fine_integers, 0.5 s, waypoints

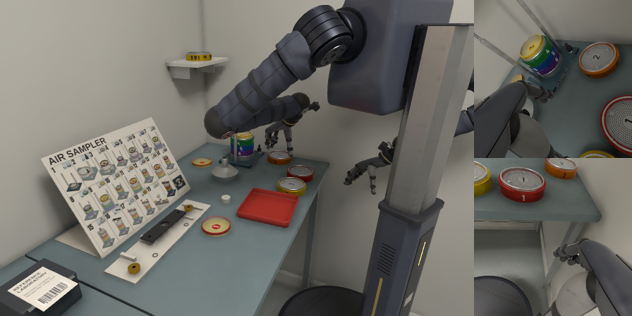R 150 -201 -13, -7 37 -93, 100 -3 -8, 96, tips 15 -12 123, 21 106 124, 4 106 125, -13 107 122, -28 104 102. L 368 29 132, -3 0 -100, -100 6 3, 96, tips 15 12 123, 24 -105 125, 6 -106 126, -10 -40 66, -21 -39 60. Camera -404 827 572, 73 -56 -40, -61 -79 -1
15012,-20126,-1295,-20224,-19409,-3025,9600,1495,-1206,12306,2111,10570,12422,395,10637,12531,-1254,10673,12161,-2815,10438,10221,36804,2945,13234,21350,-22743,-427,9600,1549,1190,12296,2383,-10469,12468,640,-10642,12565,-984,-4048,6608,-2110,-3879,5977

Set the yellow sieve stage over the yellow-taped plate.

14993,-20120,-1277,-20229,-19409,-3023,9600,1492,-1200,12307,2113,10562,12425,393,10631,12533,-1256,10666,12164,-2816,10434,10224,26517,3833,6391,20487,-23435,-601,9600,1543,1172,12374,2408,-10538,12474,635,-10657,12564,-987,-4056,6655,-2085,-3872,5982
